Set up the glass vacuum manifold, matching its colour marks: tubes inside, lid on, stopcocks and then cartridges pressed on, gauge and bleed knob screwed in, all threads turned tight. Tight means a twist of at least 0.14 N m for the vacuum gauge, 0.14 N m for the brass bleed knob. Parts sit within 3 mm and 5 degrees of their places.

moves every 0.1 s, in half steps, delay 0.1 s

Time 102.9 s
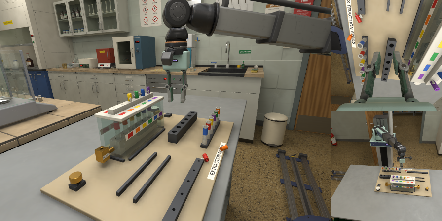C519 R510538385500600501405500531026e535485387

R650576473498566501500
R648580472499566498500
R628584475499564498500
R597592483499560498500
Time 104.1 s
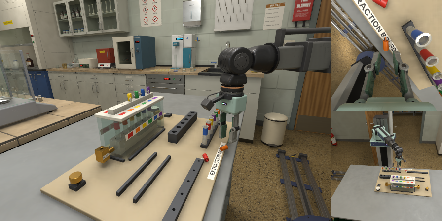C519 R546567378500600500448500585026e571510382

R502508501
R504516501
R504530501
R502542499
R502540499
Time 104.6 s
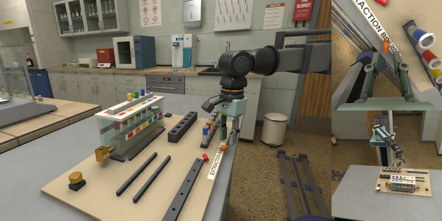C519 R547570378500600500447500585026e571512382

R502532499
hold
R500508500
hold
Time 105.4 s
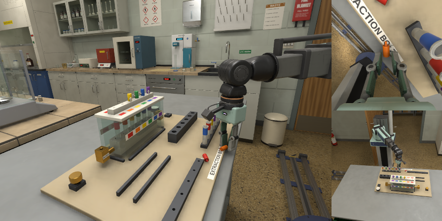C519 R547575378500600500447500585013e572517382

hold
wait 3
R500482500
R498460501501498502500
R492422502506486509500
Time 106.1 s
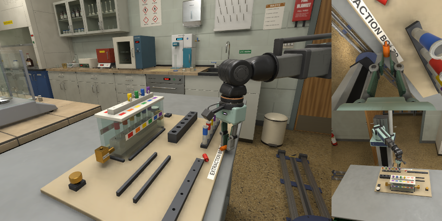C519 R547575378500600500447500585012e572516382

R482392503513470519500
R453380504527448530500
R425382505539430539500
R392398508555416543500
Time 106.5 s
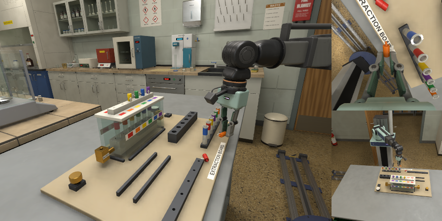C519 R544561378492600505438491578012e574505380

R372414509566410545500
R358428510575410542500
R351436508582412538500
R347442509592416534500
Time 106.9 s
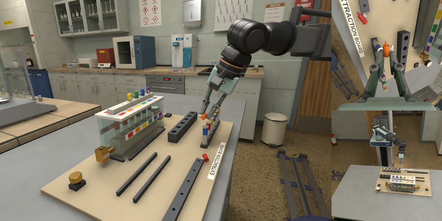C519 R527546380463590524417456535012e572498372

R347442507599422530500
R347442507606430526500
R348444505611438522500
R348444505615448519500
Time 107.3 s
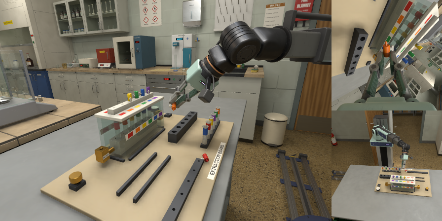C519 R503537382436564541424441474012e564502365

R350448504618456517500
R356456503618466515500
R370472501611476512500
R401492499591486509500
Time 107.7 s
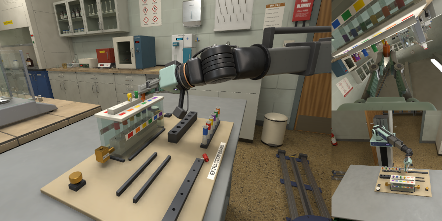C519 R480529383419528552441466427012e550512360

R433508497566492507500
R464512497540496504500
hold
R494504500
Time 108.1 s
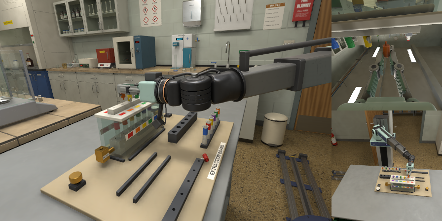C519 R467528383415502553447497415012e540525359

hold
hold
hold
R500506500
R500510500
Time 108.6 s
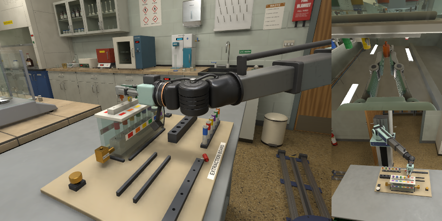C519 R467529383415500553447500415012e539526359

R500516500
R500520500
R500524500
R500526500
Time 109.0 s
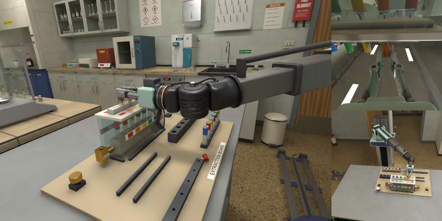C519 R467531383415500553447500415012e539528359

R500526500
R500526500
R500524500
R498526501
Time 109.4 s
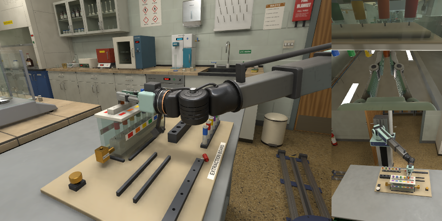C519 R467534383415498552448500415012e539531359

hold
R498524501
R498516501
R498510501
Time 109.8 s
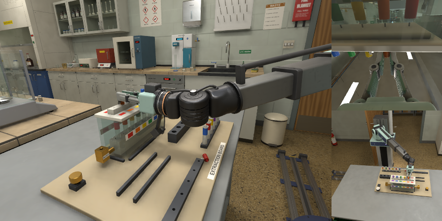C519 R467534383415497552448500415012e539532359

R498506501
R498504501
hold
hold
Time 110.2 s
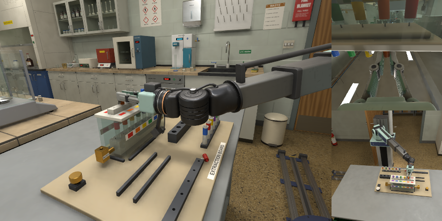C519 R467534383415499552448500415012e539531359

hold
R500504500498500499510
R500504500498500499508
hold
hold
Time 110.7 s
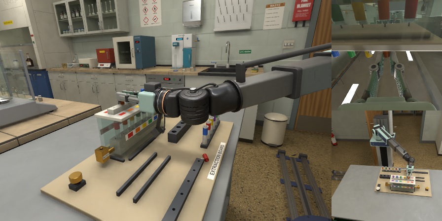C519 R467534383415500552448499415018e539531359

hold
hold
R505494497
R514482492
R535472483498500499500
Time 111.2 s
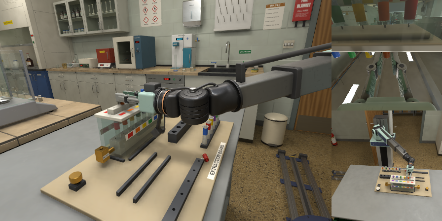C519 R467534383415500552448499415020e539531359

R557472475490500494500
R583490470471502485506
R608516470447506473500
R624542469424510462500
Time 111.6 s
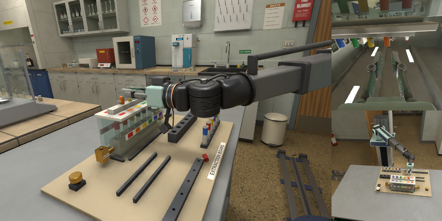C519 R474531379415505552447497415021e546525357

R632562467409518452500
R634572467398526444500
R634582467394534437500
R635588464395542432500
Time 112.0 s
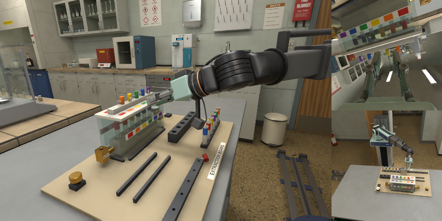C519 R494538375425545548437474427026e560512356

R633594465400550427500
R624598467408556425500
R610602471418560422500
R585596478433554427500
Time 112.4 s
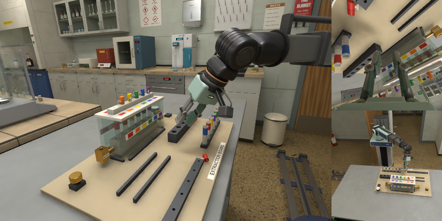C519 R514552371459588525413471461026e561503363

R556580485451544440500
R531556492468530459500
R514532496483518475500
R504516499
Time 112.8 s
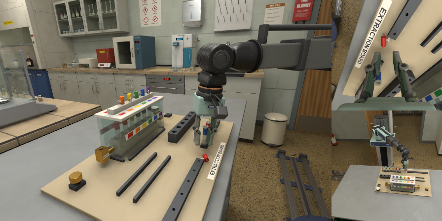C519 R525565368495600502401495491026e553509372

hold
hold
hold
hold
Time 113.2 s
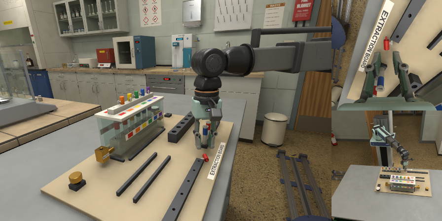C519 R526567367500600499400500495026e550510373

hold
hold
R501500502
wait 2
R500508500502500499500
R501516498
R501530498502500501500
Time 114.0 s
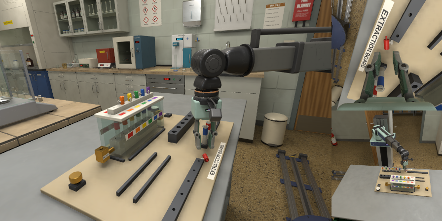C519 R526568368500600499400500495026e550510373

R499540498
R500540500
R500532500
hold
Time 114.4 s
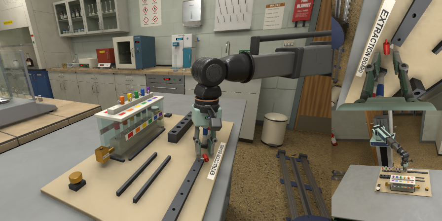C519 R526574367500600500400500495026e551515372

hold
hold
R500502500500500500474
hold
hold
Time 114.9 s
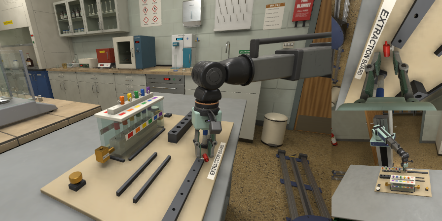C519 R526575367500600500400500495026e551517372

hold
hold
hold
hold
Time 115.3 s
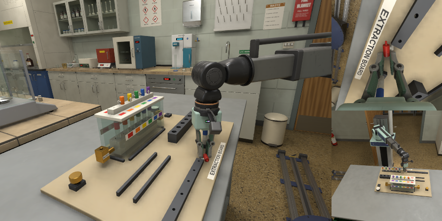C519 R526575367500600500400500495011e551517372

hold
R500482500
R494462500502498501500
R474428503511492510500
R448402505522484521500
R416388510538474535500
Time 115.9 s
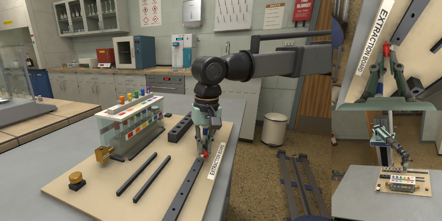C519 R525570368499600501400499493011e550513372

R390386513556464549500
R369390514571458558500
R357396515584454561500
R349400515592454559500
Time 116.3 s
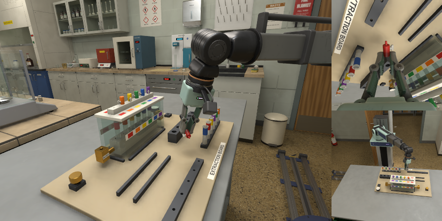C519 R510554369475594523405481475011e548501363

R347404515598458557500
R344410514603462554500
R346414512606468551500
R357428509603476545500
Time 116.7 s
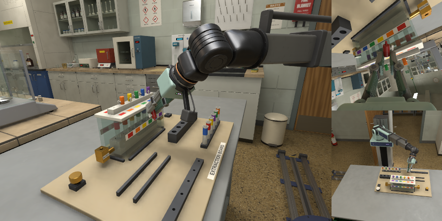C519 R487539372442561554421475443011e543504350

R373442504598482541500
R405468502578488531500
R436490500558494522500
R467502498535496514500
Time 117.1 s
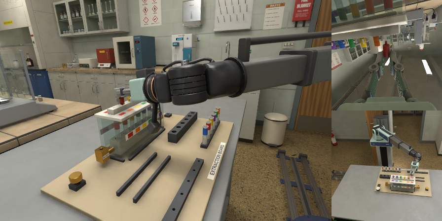C519 R466528374427514566432493427011e532519344

hold
hold
R498502501
hold
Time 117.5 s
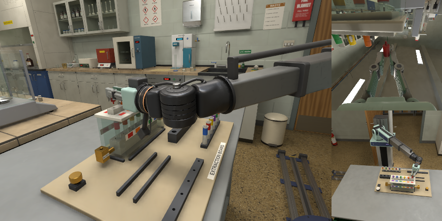C519 R462529374425500566434500425011e528526344

hold
R500506500
R500510500
R500516500
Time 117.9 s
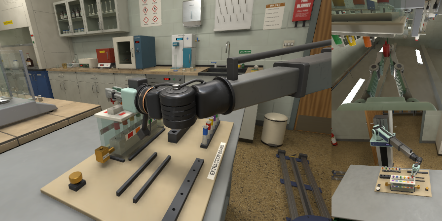C519 R462529374425500566434500425011e528526344

R500520500
R500522500
R500524500
R500526500
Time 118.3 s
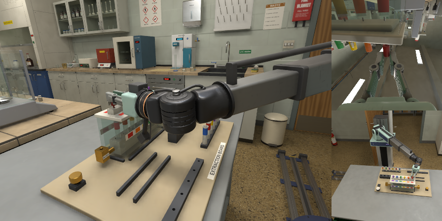C519 R462532374425500566434500425011e528529344

R500528500
R500526500
hold
R498526501
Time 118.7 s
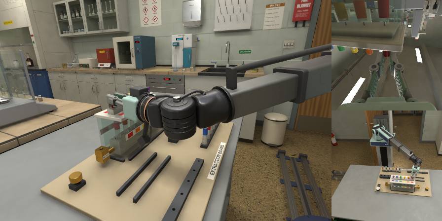C519 R462534374425497566434500425011e528532344

hold
R498516501
R498510501
R498506501
R498504501
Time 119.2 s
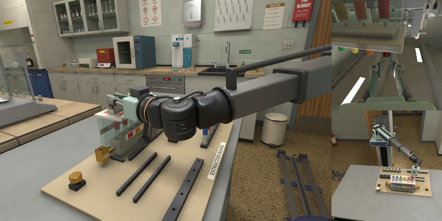C519 R462534374425498566434500425011e528532344

hold
hold
R500504500498502501510
R500504500500502500508
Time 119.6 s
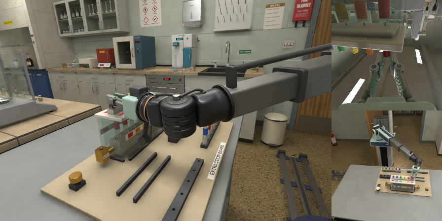C519 R462534374425499566434500425011e528531344

hold
R499500498500500500500
R501498498
R508488492
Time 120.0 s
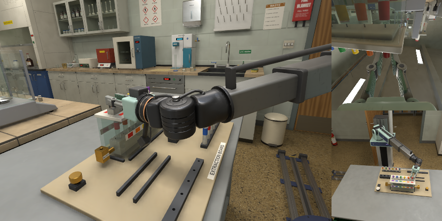C519 R462534374425499567433500425020e528531344

R521476486498500499500
R539468482493500498500
R558470485485500498510
R587486500463502493500
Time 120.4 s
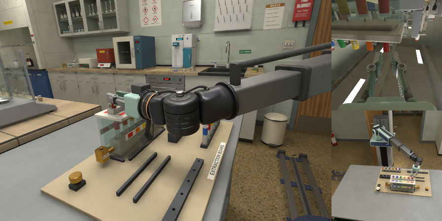C519 R465531372425501566434500425020e531528343

R612504518438506492500
R630524532413514486500
R636534539396522484500
R637544542387530478500
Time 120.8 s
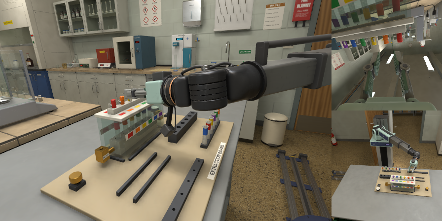C519 R480531374427521565431483429030e544517345

R637546542384540477500
R637550542387548472500
R637550541392556466500
R637552542399564460500
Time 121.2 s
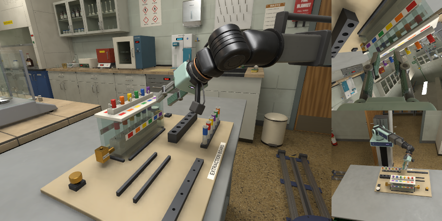C519 R501537381444565551417458463030e557502359

R635554543405570455500
R628556539414570450500
R614558534427568449500
R585552525445554457500
